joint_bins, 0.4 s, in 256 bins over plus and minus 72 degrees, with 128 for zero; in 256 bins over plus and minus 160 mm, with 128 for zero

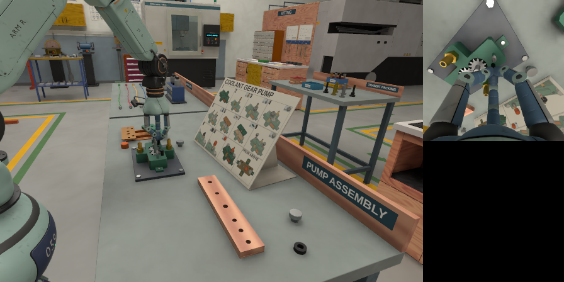R joints -40 28 104 -8 42 24, 365 314 78, 1 0 -100, 94 35 1, 0, tips 0 -7 147, 7 3 147, -6 3 146. Torso joints 274. Base. Camera 263 -536 409, 32 87 -38, 94 -33 2

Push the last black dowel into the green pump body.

128 129 128 128 127 128 0 128 128 128 128 128 128 128 128 128 128 128 128 128
